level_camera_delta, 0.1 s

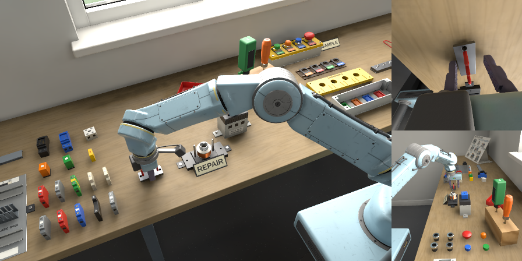R -168 704 518, 0 100 0, -39 0 92, 46. Base. Camera 727, -4 71 70, 100 6 0

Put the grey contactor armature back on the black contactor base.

R500509503500500500500 B500500500
